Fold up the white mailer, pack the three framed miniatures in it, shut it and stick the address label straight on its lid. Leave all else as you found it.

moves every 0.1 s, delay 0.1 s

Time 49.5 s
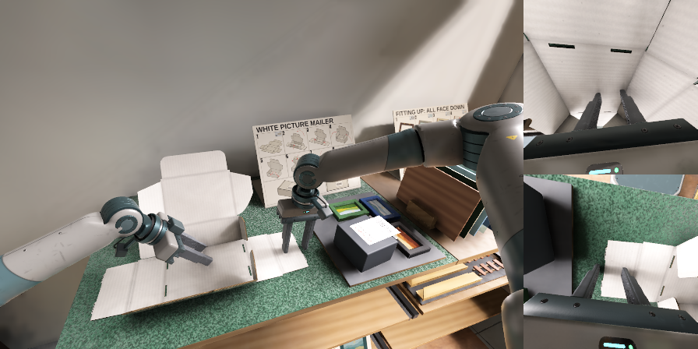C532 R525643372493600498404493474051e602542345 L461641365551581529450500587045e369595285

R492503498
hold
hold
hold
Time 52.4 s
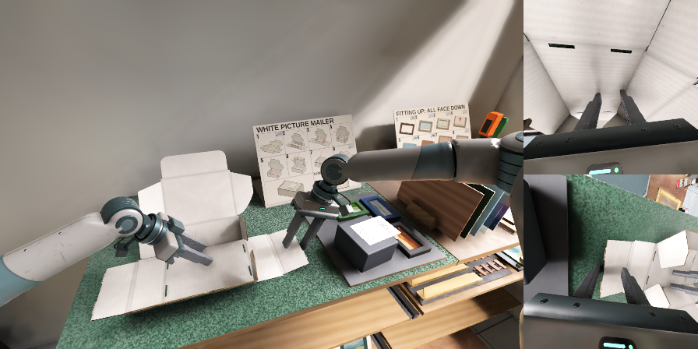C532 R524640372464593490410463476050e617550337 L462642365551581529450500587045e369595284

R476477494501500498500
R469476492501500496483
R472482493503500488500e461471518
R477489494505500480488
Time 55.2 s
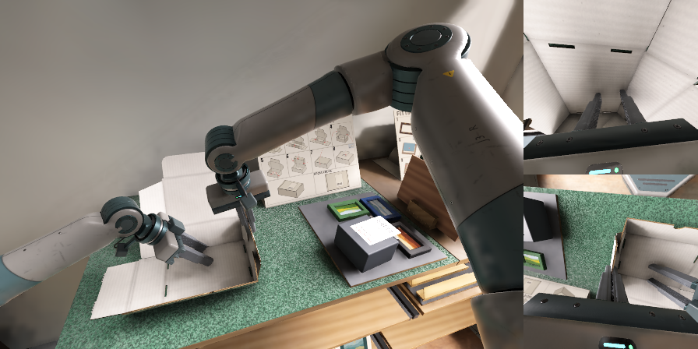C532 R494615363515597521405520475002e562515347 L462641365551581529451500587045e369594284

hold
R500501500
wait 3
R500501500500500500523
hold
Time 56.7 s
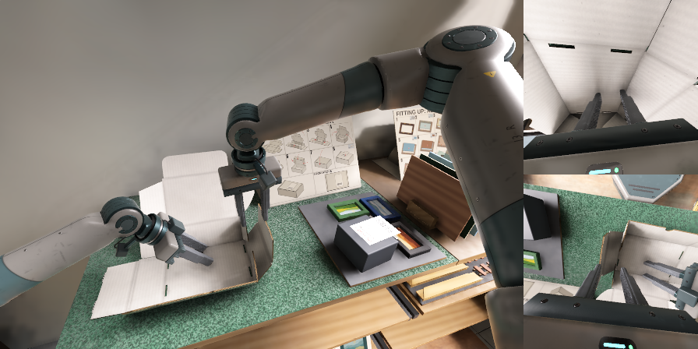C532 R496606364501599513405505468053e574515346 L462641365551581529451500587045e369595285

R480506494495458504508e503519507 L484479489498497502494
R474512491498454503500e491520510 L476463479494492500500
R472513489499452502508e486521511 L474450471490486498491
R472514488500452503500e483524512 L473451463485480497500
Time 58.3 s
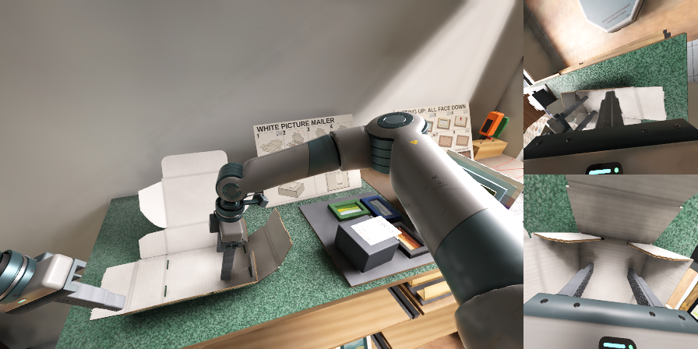C532 R474641357484599495526500404081e566549355 L431618316543585529411546498000e340576241

R501511499 L501552495500489498500
L505546515505493500500e506523501
L506536529506496501500
L499519537503498501500
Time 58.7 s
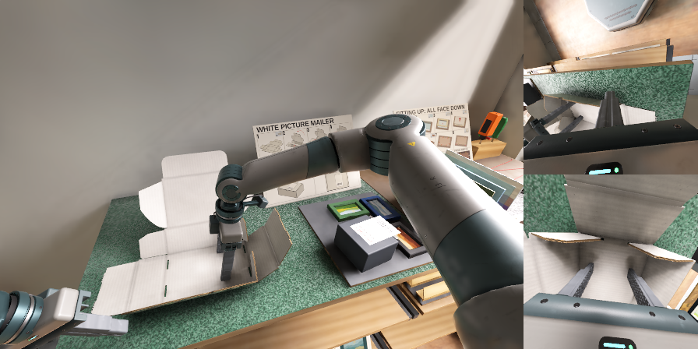C532 R474642358484599496527500404081e566550356 L430634313542585533414549484000e340583233

L494503540499500500500
R501511499 L495490541495501499500
L502483541493502498500
L512483538492502498500
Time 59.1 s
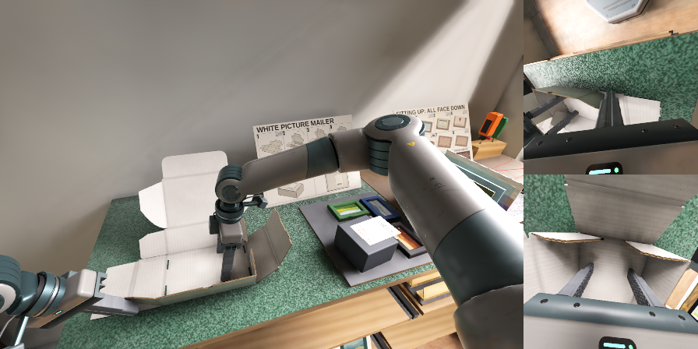C532 R474643358484599496526500404081e565550356 L429638326542584533415549483000e342586241

L522484535492502498500
L532488529492502498500
L539493523492502498500
L543499513491502498500
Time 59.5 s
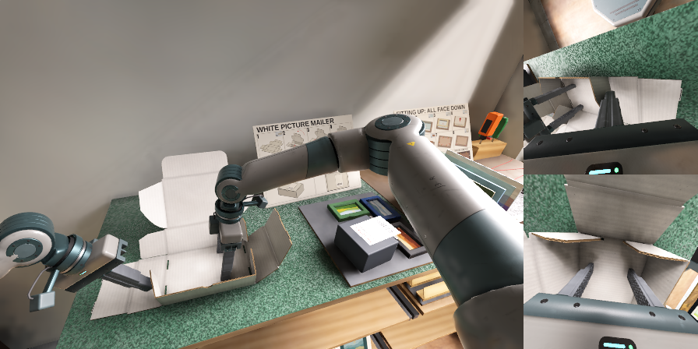C532 R474643357484599496526500404081e565550356 L436633337545586524416550480000e348586257

L544505503491502498500
L542510492493502498500e519507528
L537513485
L525511486498501499500
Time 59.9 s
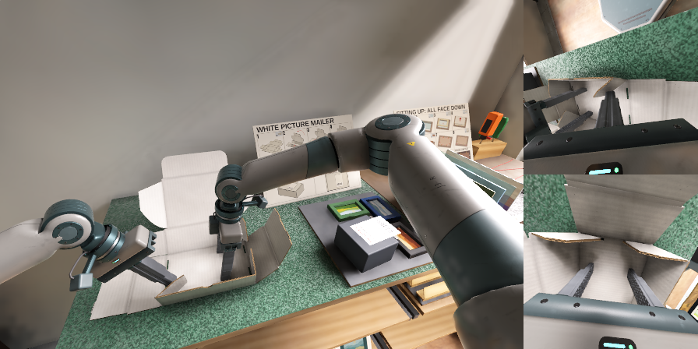C532 R474643357484599496526500404081e565550356 L449634338547587514416549478000e355588270

hold
hold
L502501499
hold
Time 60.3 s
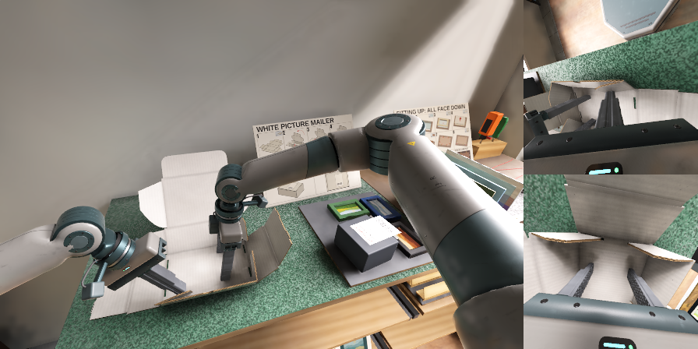C532 R474642357484599496526500404081e565550356 L454636335548587513416550478000e357589272

hold
L491496505501500500500
L476490513502499501500
L459487514505498502500
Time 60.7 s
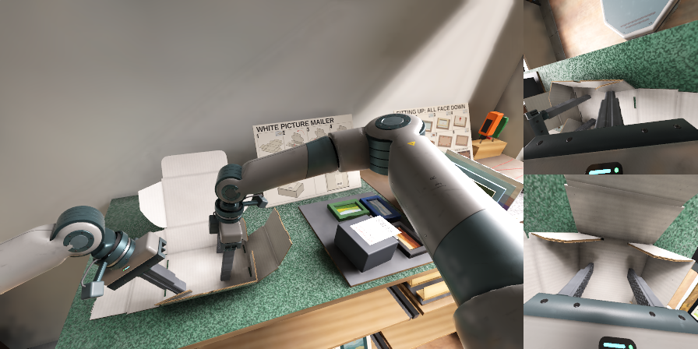C532 R474642357484599496527500404081e565550356 L454636335548587513416550478000e357589272

L449489509508497502500
L442496508509498502500
L438504513
L437509521502500500500
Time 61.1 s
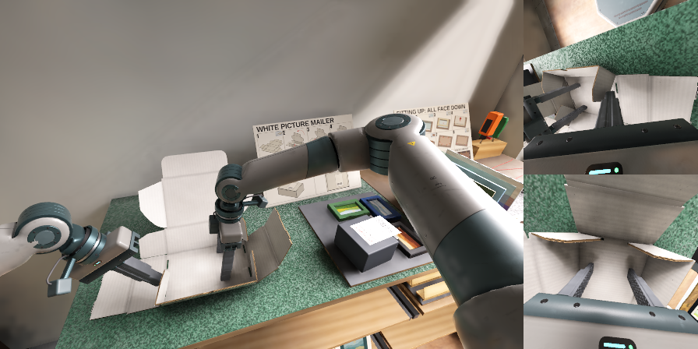C532 R474642357484599496526500404081e565550356 L437633339546586522416550480000e351586264

L439510527497501497500
L444509528492502493500
L452506529487504489500
L460503528484505486500
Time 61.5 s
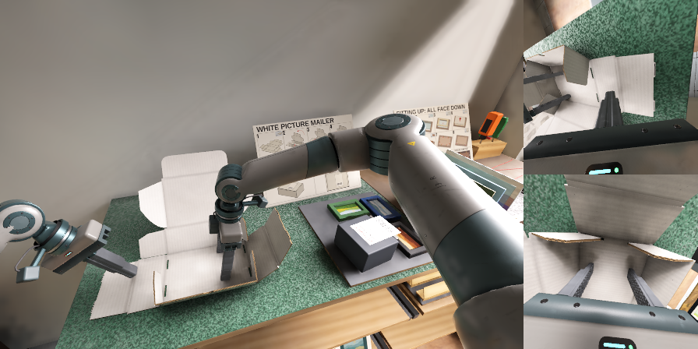C532 R474642357484599496527500404081e565550356 L418636347550585517418553479000e348586258

L469501529483506485500
L476501529484506486500
L485501534487505488500
L494503543492503493500
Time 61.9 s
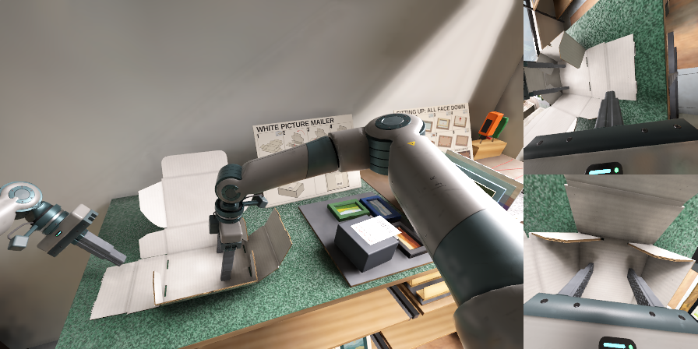C532 R474642357484599496527500404081e565550356 L408636355562578501425561474000e355587270

L509506547
L528509540e541494546
L538510523
L533506499503498503500
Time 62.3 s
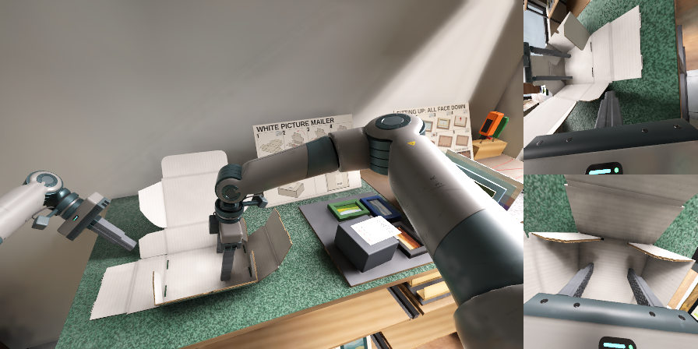C532 R474642357484599496526500404081e565550355 L410638370568573493429564472000e369586288

L525499480506497503500
L519489470510496503500
L522481469512495503500
L530478474513495503500
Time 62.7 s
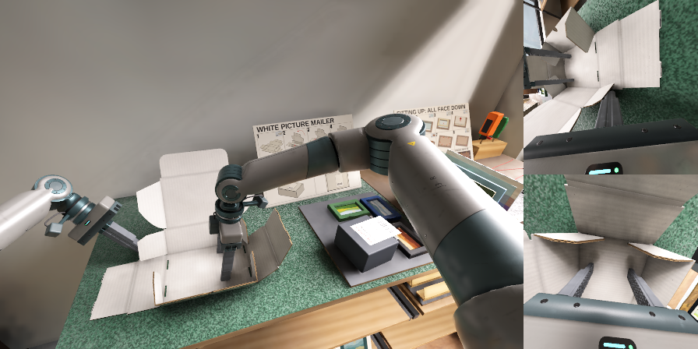C532 R474643357484599496526500404081e566550355 L418638365565576500427563474000e365588282

L538479481513495503500
L544484491513496503500
L545491501514496503500
L545499511514496503500e504505503
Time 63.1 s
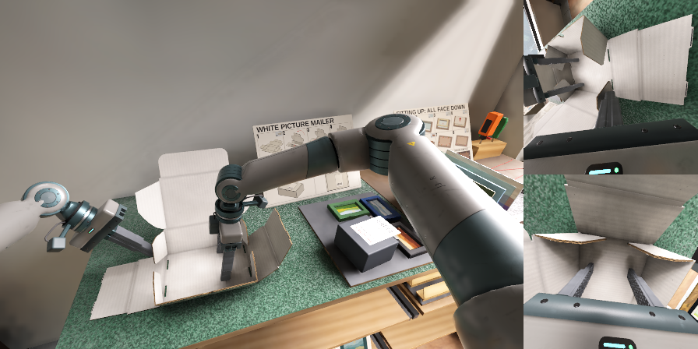C532 R474643357484599496527500404081e565550356 L430631360561577516425563479000e356588271

L540507519513495502500
L535514526511496502500
L526517527508497501500
L516514520
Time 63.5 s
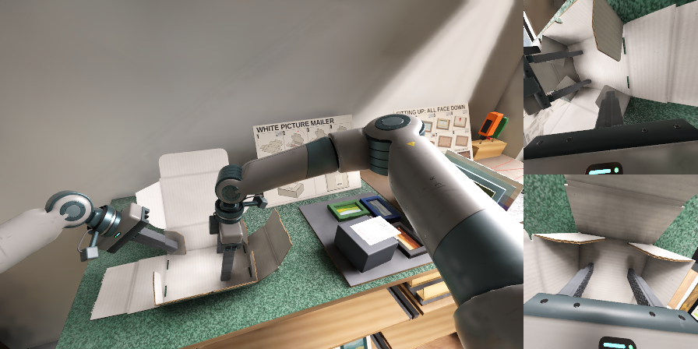C532 R474643357484599496526500404081e565550356 L442634366558576529424563484000e358590273

hold
hold
L501501501501500500500
hold
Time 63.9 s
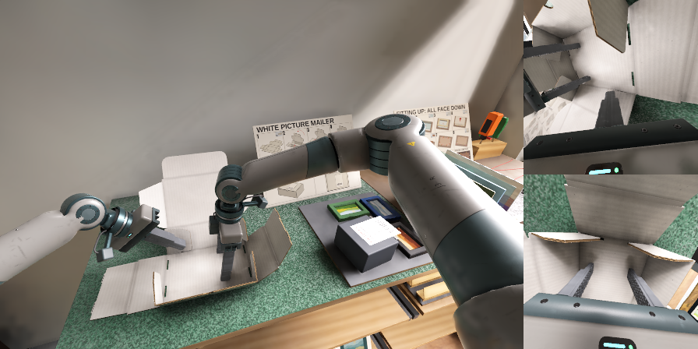C532 R474643357484599496526500404081e565550356 L444636369557576532424564485000e361593276

L500500499
L493493490498501499500
L483486477494502499500
L469484470490503498500
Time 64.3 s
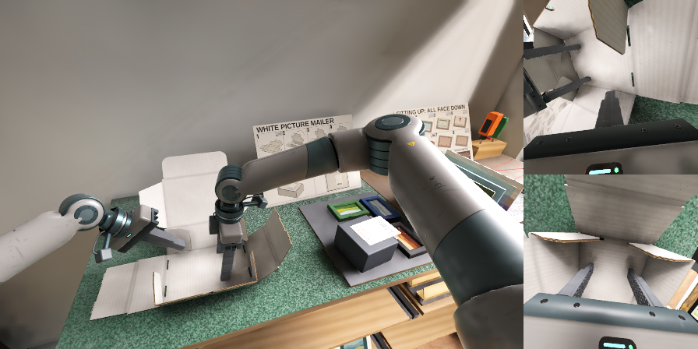C532 R474643357484599496526500404081e565550355 L444636369558575532424564486000e361593275

L458487468487505497500
L454495465488505497500
L453504460492503498510e477493465
L454510458495502502509
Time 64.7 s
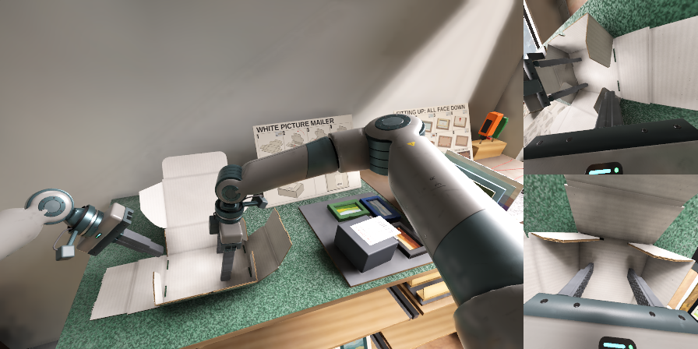C532 R474643357484599496527500404081e565550355 L431632358561577520425564481000e355589269

L457512460496501508512
L461511468495501516500
L464510475493500524527
L466508481491500529500
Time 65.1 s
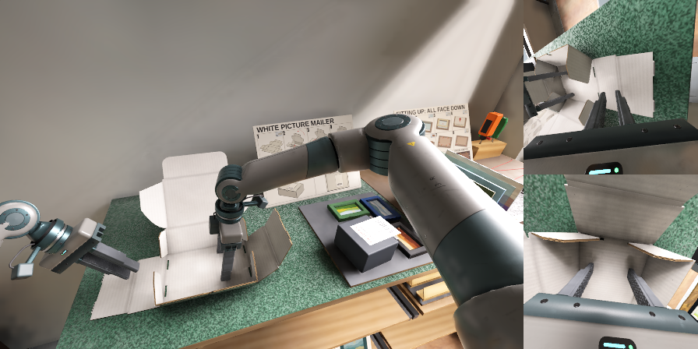C532 R474643357484599496527500404081e566550356 L417635346553583515419555479035e348586258

L466507484490500531513
L468507487491500531500
L471509489492500529500
L479515492494500522500
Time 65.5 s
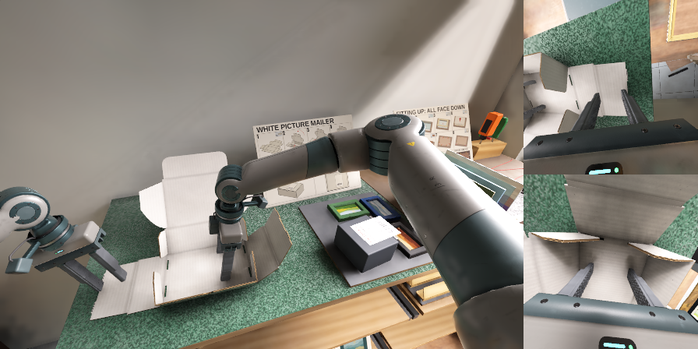C532 R474643357484599496527500404081e565550356 L407638340523597507406524475050e348579262

L488520496
L495519498498500506500
hold
L503506500
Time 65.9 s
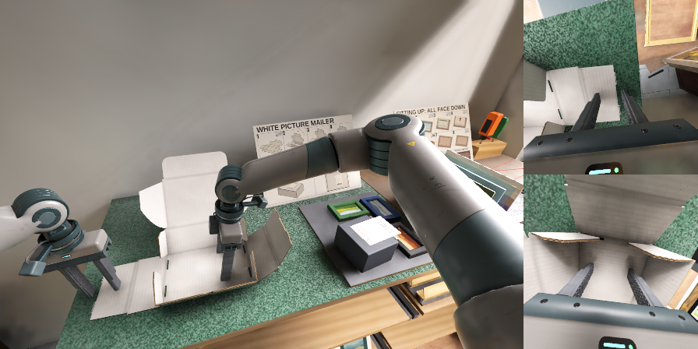C532 R474643357484599496526500404081e565550356 L402643339509600502404509474050e350578266

L507503502
L510503503e504498508
L513502503e505499509
L512502503
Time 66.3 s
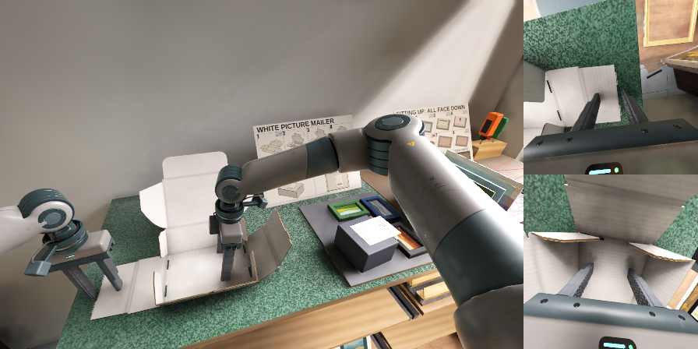C532 R474643358484599496526500404081e565550356 L403643339507600502404507474051e351578268

L509502502
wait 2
L505502501
L505502502
L506502502
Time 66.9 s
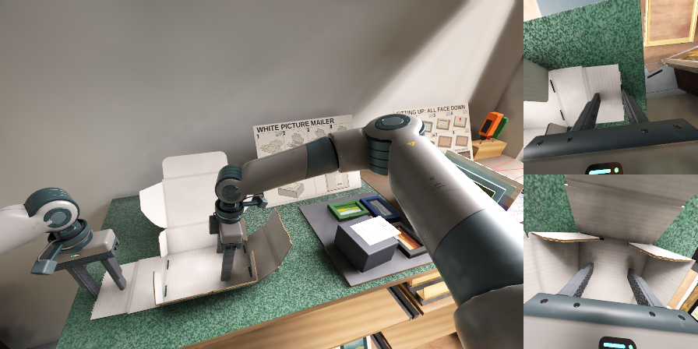C532 R474643357484599496526500404081e565550356 L405643340507600502404507474051e352578269

L506502503501501498500
hold
R501511499 L506502503501502498500
hold
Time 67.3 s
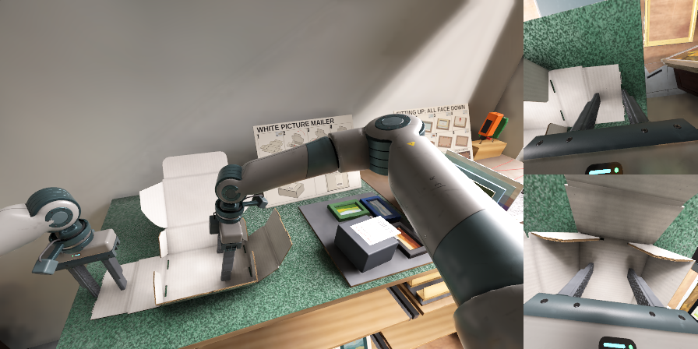C532 R474643358484599496526500404081e565550356 L405643340506600502404507474051e352578270

hold
hold
L507495503
L508488503
L510482504
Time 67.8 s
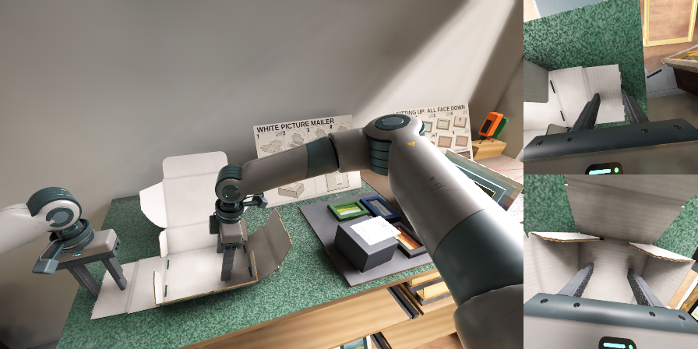C532 R474643358484599496526500404081e566550356 L406643340506600501403506475052e353578270

L512478504
L514479505
L516479505
L518481506
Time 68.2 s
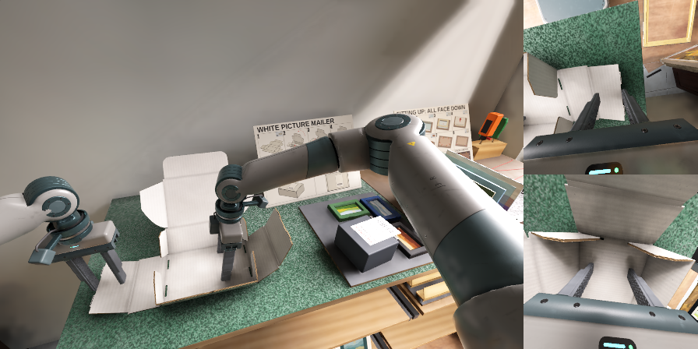C532 R474643358484599496526500404081e566550356 L407637340506600501403506475052e353575271

L520483506
L522485507
L520487506502501496500
L502493501503501490500
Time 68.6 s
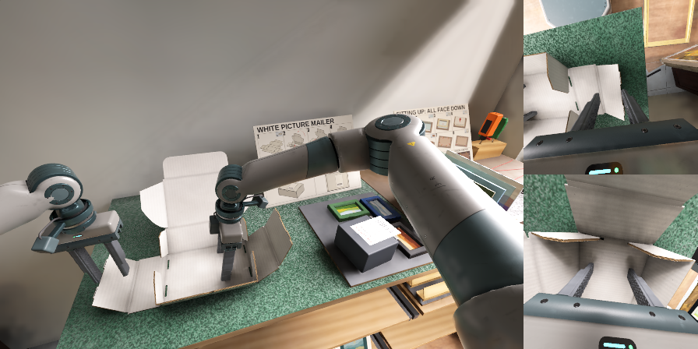C532 R474643358484599496526500404081e566550356 L411630341506600501403506475052e354572274

L480502496505501483500
L467521492506500477500
L465535491507500476500
L479535494506500481500
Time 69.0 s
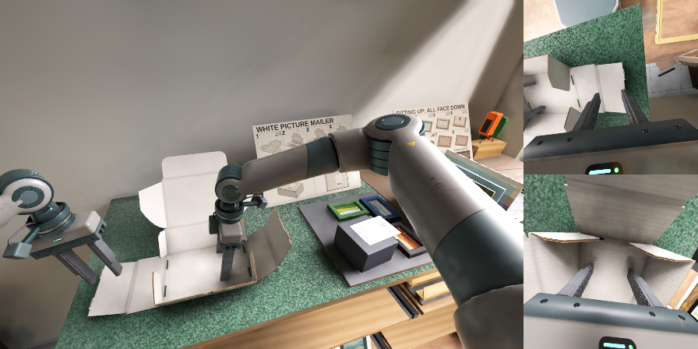C532 R474643357484599496526500404081e565550355 L405632340522597505406523476050e350574266

L495525499504500488500
L509512503e500506497
L517503505
L521492506
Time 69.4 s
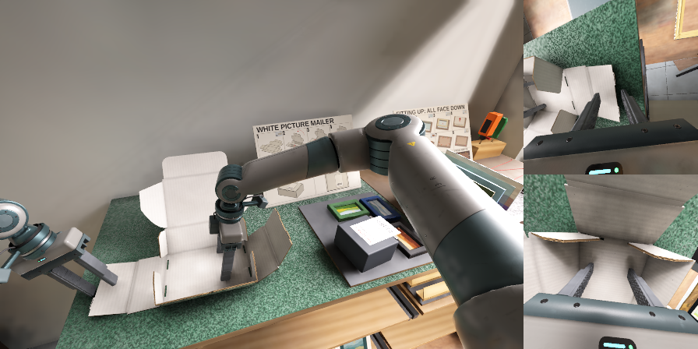C532 R474643357484599496526500404081e566550356 L403640339536593509410537477050e346581255

L522483506500500500489
L524477506500500502500
L529477507499500505483
L528482506497500512500
